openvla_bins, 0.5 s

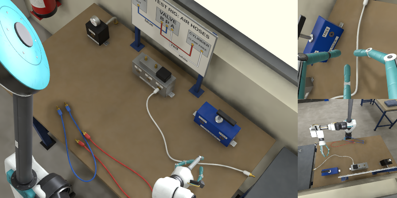R 199 258 1508, 49 -19 85, -46 77 44, 33, tips 0 -23 200, 20 12 200, -20 11 200. Base. Camera 1556, 3 -46 -89

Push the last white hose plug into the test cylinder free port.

166 126 131 126 163 195 49 128 128 128 128 128 128 128 128 128 128 128 128
